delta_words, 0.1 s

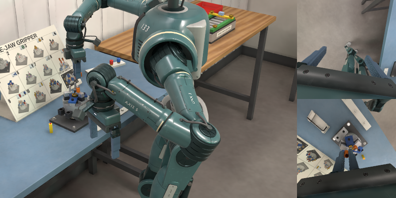R -263 753 1546, 0 100 1, 42 0 -91, 13. L -107 707 1011, 1 100 1, -58 0 82, 110. Base. Camera 945, 1 48 88, 100 -3 0

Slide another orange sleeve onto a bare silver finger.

R down 2 tipaway 0 close 3 L right 0 B500500500
